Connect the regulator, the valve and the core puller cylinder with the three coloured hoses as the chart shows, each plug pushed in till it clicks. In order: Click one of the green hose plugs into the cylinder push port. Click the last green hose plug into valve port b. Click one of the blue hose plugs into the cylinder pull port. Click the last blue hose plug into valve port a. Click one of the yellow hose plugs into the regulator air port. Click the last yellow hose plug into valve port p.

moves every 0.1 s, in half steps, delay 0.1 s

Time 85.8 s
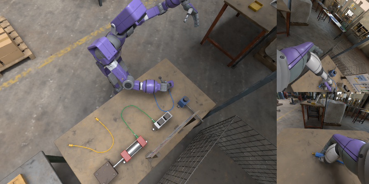C566 R590843428488591540596500529002t515534624i516559626m506543568r490540560e499801404 L614721494492545411406467491096t515512623i521394624m504394625r487393622e567754568

R500458500m500500497r500501497
R500464500
R500480500m500500497r500501498
hold
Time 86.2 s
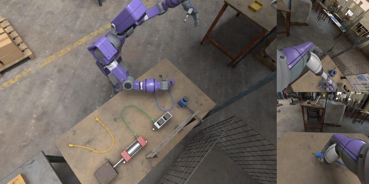C566 R590836428488591540596500529003t515534624i516559626m506544565r490541557e499800403 L614721494492545411406467491096t515512623i521394624m504394625r487393622e567754568

R500500500
Rt503518494m500501498r500502499
R500496500499500498500
R496478500491504496500
R490454499481508496500
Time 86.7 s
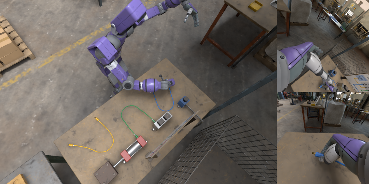C566 R590836428489591539596500528003t515533624i516559626m506545563r490543556e499800402 L614722494492545411406467491096t515512623i521394624m504394625r487393622e567754568

R483424499470514493500t503520493i504480492
R476408496461518491500t503523492i504477490
R464404485460526492500t503526490i505474488
R451416467466534495500t504529488i503470485
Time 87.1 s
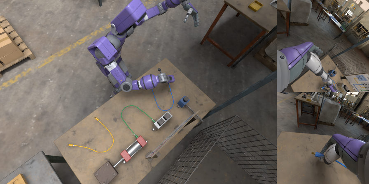C566 R586820426497598518598500518003t515534624i520558626m506545562r490543556e495798396 L614721494492545411406467491096t515512623i521394624m504394625r487393622e567754568

R439438444479542497500t506532486i503468483
R428460427490546499500t507535483i506465480
R424480418497548502500i507465481
R424482413499548503500t507535483
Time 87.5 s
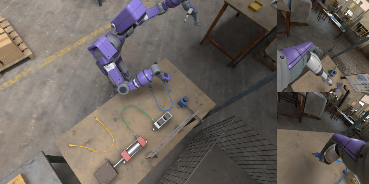C566 R573808414502600505599498488002t514534624i516558626m506545562r490543556e486798388 L614722494492545411406467491096t515512623i521394624m504394625r487393622e567754568

R425488415501548502500e437500464
R427492414503548501500
R424498411504548500500
R425502412506546498500
